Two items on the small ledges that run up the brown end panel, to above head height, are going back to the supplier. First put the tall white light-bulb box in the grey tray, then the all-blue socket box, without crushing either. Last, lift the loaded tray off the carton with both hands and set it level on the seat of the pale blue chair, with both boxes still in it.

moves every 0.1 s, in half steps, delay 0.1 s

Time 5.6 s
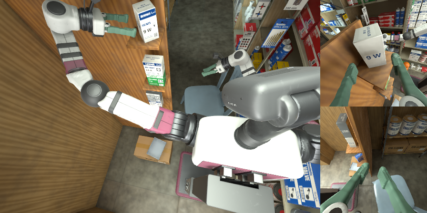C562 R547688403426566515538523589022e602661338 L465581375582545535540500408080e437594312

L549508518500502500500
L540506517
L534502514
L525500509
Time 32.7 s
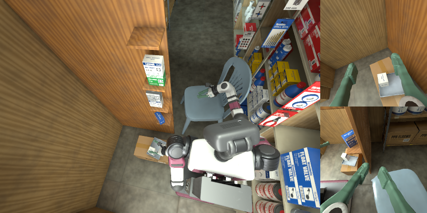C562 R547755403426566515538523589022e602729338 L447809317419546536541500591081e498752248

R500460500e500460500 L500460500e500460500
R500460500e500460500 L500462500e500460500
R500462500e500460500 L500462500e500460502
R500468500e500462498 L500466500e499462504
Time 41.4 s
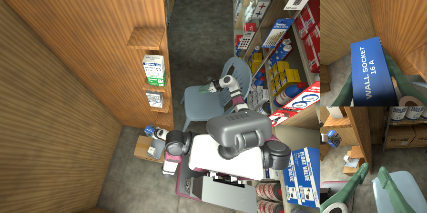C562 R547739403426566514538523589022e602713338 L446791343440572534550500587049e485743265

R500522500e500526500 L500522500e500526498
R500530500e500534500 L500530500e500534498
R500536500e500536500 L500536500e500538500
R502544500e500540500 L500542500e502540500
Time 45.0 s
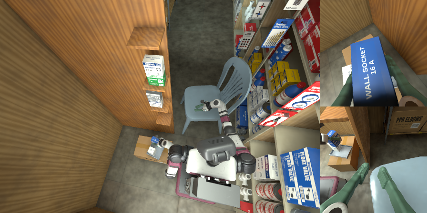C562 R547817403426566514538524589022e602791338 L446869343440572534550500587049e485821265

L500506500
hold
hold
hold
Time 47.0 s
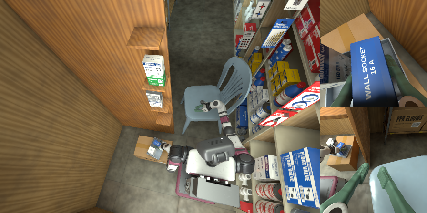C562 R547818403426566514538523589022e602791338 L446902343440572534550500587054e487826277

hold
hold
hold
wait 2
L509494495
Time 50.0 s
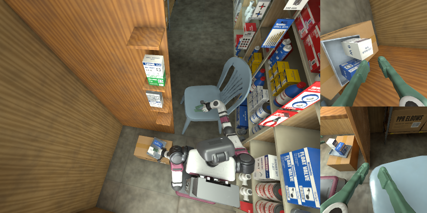C562 R547818403426566514538523589022e602791338 L446865320429562535436423507023e496812246

R502514484500494500500 L491490479540466479500
R503526473502490500500 L494490481538466479500
R505536463502488500500 L496490480535468477500
R506542455502488500500 L498492480535470477500
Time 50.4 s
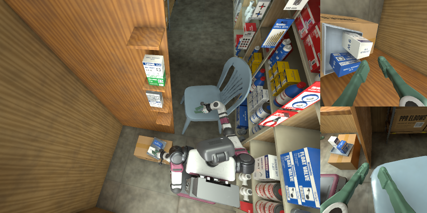C562 R548822400425566512534523591022e602795336 L444863316430563535428438468023e495809241

R506544451502486500500 L500494480535470477500
R504544451502486500500 L501494480535470477500
R504544453502486500500 L502494482535470475500
R506544451502486500500 L502496484533470476500
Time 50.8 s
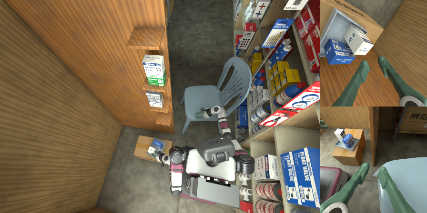C562 R549832388425566505524521595022e602806327 L444861311434565537431467435023e495803236

R506542451502488500500 L502496484532472478500
R506542449502488498500 L502496484530472478500
R506542449502488498500 L502496486528474478500
R506540453502488498500 L503496490520482483500
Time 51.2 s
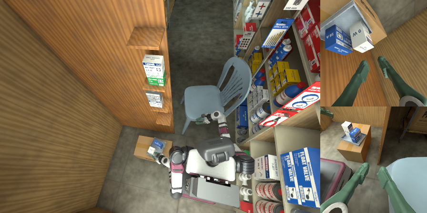C562 R550842377425566499515519597022e601814318 L445860307438568539444496417023e495799233

R507536457502488498500 L503498494513488490500
R506526465500490498500 L501500496505494495500
R503516477500494500500 L500500498
R501508490
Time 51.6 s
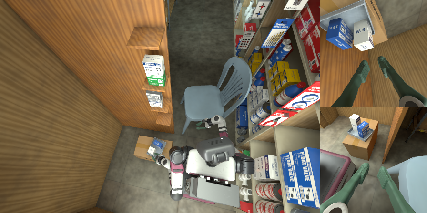C562 R551849369426567494508517598022e601817312 L445860306439569540451507413023e495798232

hold
hold
R500502500 L500504500
R500512500e500512500 L500512500e500514500
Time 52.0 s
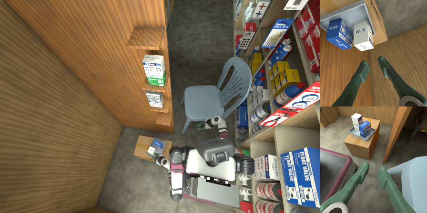C562 R551849368426567494508517598022e601817312 L445860306439569540451507413023e495798232

R500524500e500528500 L500524502e500526500
R500536500e500538500 L500536500e500538500
R500546500e500542500 L500546500e500542502
R500552500e500542500 L500552500e498546502
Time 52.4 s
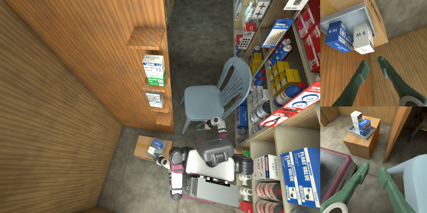C562 R551856368426567494508517598022e601825312 L445867306439569539451507413023e495806232

R500546500e500542500 L500546500e498544502
R500544500e500542500 L500542500e500542500
R500542500e500542500 L500542500e500542500
R500540500e500542500 L500542500e500542500
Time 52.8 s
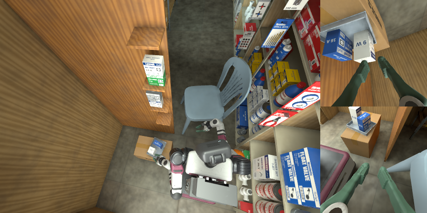C562 R551865368426567494508517598022e601832312 L445876306439569540451507413023e495813232

R500538500e500542500 L500540500e500540500
R500538500e500540500 L500538500e500540500
R500542500e500540500 L500540500e500540500
R500540500e500540500 L500540500e500540500
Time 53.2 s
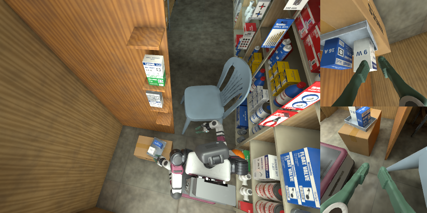C562 R551875368426567494508517598022e601843312 L445886306439569540451507413023e495824232

R500538500e500540500 L500540500e500540500
R500538500e500540500 L500540500e500540500
R500538500e500540500 L500536500e502538498
R500530500e500540502 L500528500e501536496
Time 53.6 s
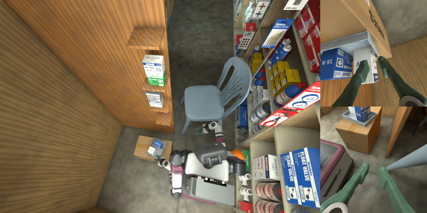C562 R551883368426567494508517598022e601850312 L445894306439569540451507413023e495831232

R500516500e500528502 L500516498e503524496
hold
hold
hold
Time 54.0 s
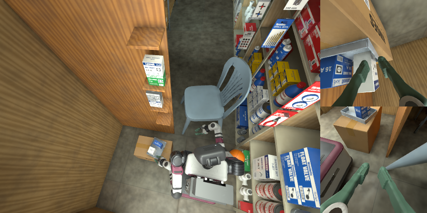C562 R551887368426567494508517598022e601856312 L445898306439569540451507413023e495836232

hold
hold
L499506504502502500500
L497514506506506497500
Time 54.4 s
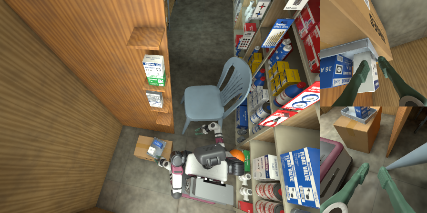C562 R551887368426567494508517598022e601856312 L445898306439569540451507413023e495836232

L495522507508510497500
L495528507510510497500
L495528505510510497500
L496526502507510495500
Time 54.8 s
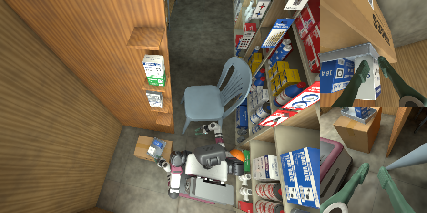C562 R551887368426567494508517598022e601856312 L444903308443567548445513417023e489835232

L500520498503508496500
L500512500501504496500
L500506500502502498500
hold
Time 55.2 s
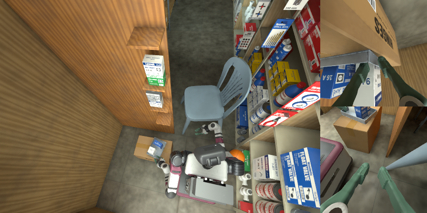C562 R551887368426567494508517598022e601856312 L444907308448567552442517420023e484834232

hold
L500498500500500500478
hold
hold
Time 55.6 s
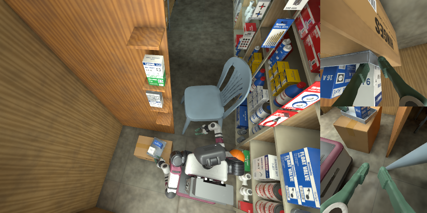C562 R551887368426567494508517598022e601856312 L444907308448567553442517421023e484834232

hold
hold
hold
hold
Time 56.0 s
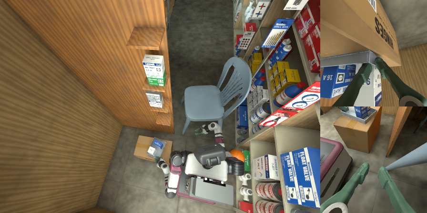C562 R551887368426567494508517598022e601856312 L444907308448567553442517421005e484834232

hold
hold
hold
hold
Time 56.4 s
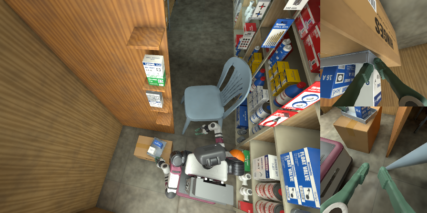C562 R551887368426567494508517598022e601856312 L444907308448567553442517420004e484834232

hold
L505500507
L512500517
L522500533500500500500
L530500545
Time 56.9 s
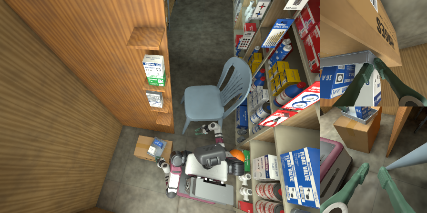C562 R551887368426567494508517598022e601856312 L445907309448567552442517420004e485836233

L533500552500504500500
L537500554500508500500
L537500554500516500500
L537500552502524500500
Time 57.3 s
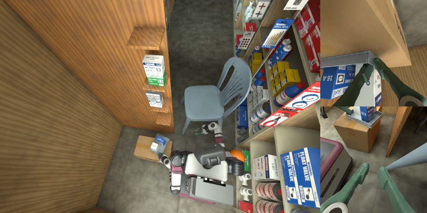C562 R551887368426567494508517598022e601856312 L453907321450568554439517422004e495845240

L532500544502530500500
L527498535500534500500
L519498526500536500500
L512500519500536500500
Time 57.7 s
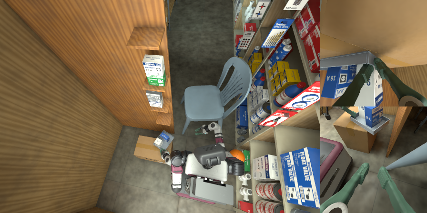C562 R551887368426567494508517598022e601856312 L459907330463567564423517438004e494847241

L509500511500536500500
L509500509500534500500
L509500507500534500500
L507500507500534500500
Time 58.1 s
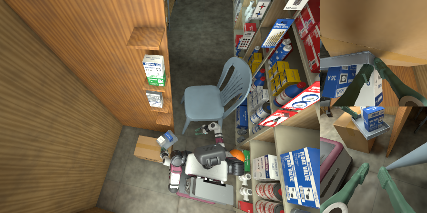C562 R551887368426567494508517598022e601856312 L461907333479567571411517457004e488845241

L509500507500534500500
L511500509500534500500
L513500510500534498500
L516500516500534498500
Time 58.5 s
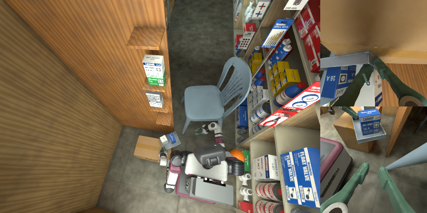C562 R551887368426567494508517598022e601856312 L464907335500567574403517485003e476842241

L522500528500534500500
L527500537500536500500
L531500540498534498500
L533498540498530498500
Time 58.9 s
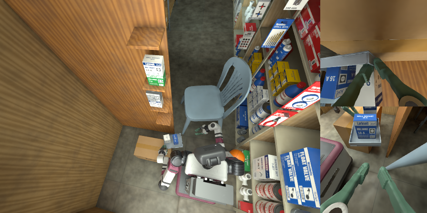C562 R551887368426567494508517598022e601856312 L469907341519567572402517510003e466843248

L530498531500522498500
L521498520502514498500
L509498509
L502498504
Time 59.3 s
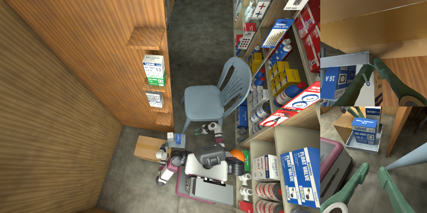C562 R551887368426567494508517598022e601856312 L474907347529568568404517524003e463844253

hold
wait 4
L500496500
hold
hold
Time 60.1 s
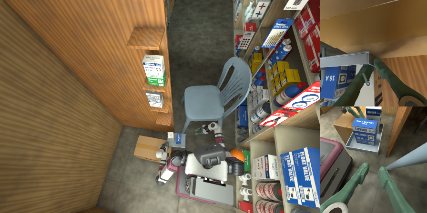C562 R551887368426567494508517598022e601856312 L474907347529568568404517524003e463845253

hold
R496502500 L504500501500502498500
R492506503 L509500505502504498500
R486512504 L516498512502508498500
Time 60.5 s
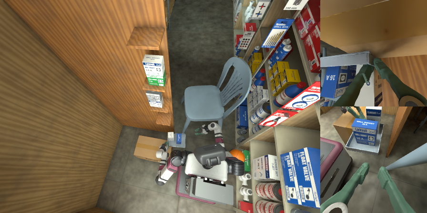C562 R550888368426567494508517598022e600855313 L475907348530567567405517526003e463845254

R480516504 L520498518501510496500
R479520507 L523498519501510496500
R477520507 L525500519501510494500
R476520505 L525500521503510494500
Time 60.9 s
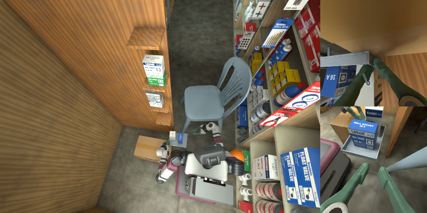C562 R547891369426567494508518598022e598855314 L479907351536567566407518532004e463847257

R477520507 L525500519503510496500
R479518507 L524498517501510496500
R480518504 L522498517501510494500
R484514504 L516498514
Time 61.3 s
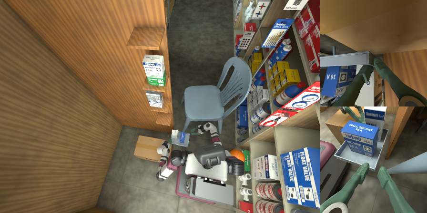C562 R541896371426567494508518598022e596853316 L484907356542565563410520539004e463850262

R490508503500500498500 L511498509502504498500
hold
hold
R500500500
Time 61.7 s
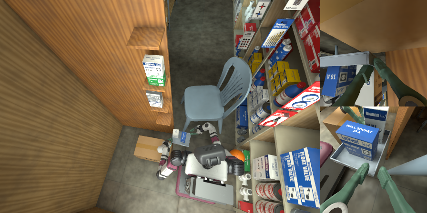C562 R540897371426567494508518598022e595852317 L486907357545564563412521542004e463851264

hold
L500500500500500498500
R496504500
R494510503
R488516503502500502500
R485522506
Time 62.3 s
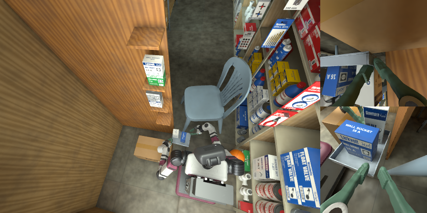C562 R539898371426567494508518598022e595851318 L486907357545564562412521542004e463851264

R485524506
R484524504500500500500
R484522504
R486520504
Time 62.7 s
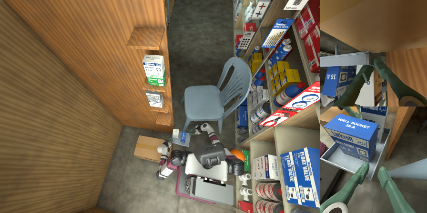C562 R535904372426567494507517598022e593847323 L486907357545564562412521542004e463851264

R492514503
R496510502
hold
hold
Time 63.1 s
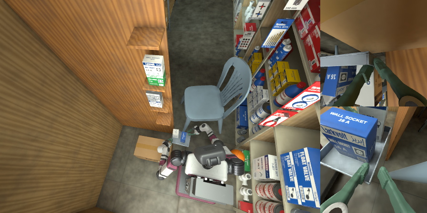C562 R533907373426567494507517598022e593844326 L486907357545564562412521542004e463851264

hold
R500500500500500500478
hold
hold
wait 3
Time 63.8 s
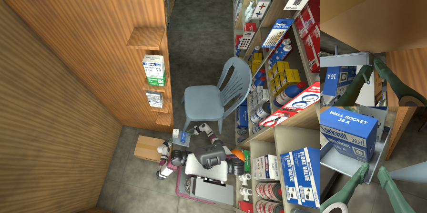C562 R533907373426567494507517598022e592844326 L486907357545564562412521542004e463851264

hold
hold
hold
hold
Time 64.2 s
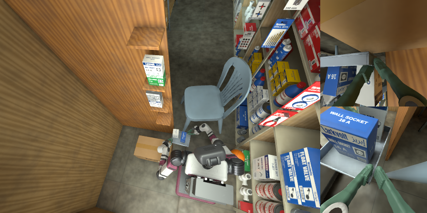C562 R533907373426567494507517598004e592844326 L486907357545564562412521542004e463851264

hold
hold
hold
hold
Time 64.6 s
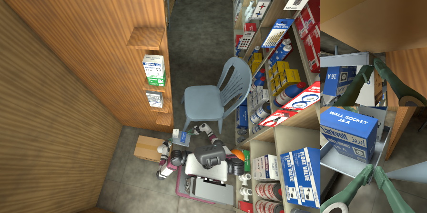C562 R533907373426567494508517598003e592844326 L486907357545564562412521542004e463851264

R500494500e500494502 L500494500
R500482500e500482502 L500482500e496482500
R500466498e500468500 L500466500e496466500
R500454498e499464494 L502452500e496456500
R502446498e500468488 L502444500e492452497
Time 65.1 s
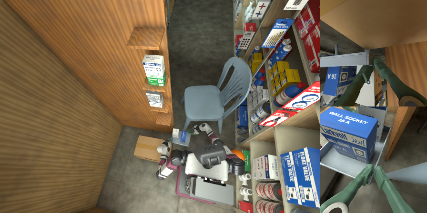C562 R533903373426567494508517598003e592840326 L486904357545564563412521542004e463847264

R502450498e501466492 L500448500e494454499
R500456498e500460500 L500456500e496456500
R500460498e500458502 L500460500e496458500
R500464498e500456504 L500462500501500496500e498460502
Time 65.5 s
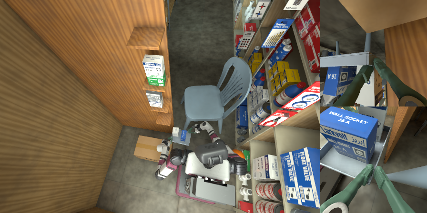C562 R533891373426567495508517598003e592831324 L486892357545564562412521542004e462835264

R500474498e500446514 L500472500e502464504
R502488500500498500500
R502498500 L502498500
hold
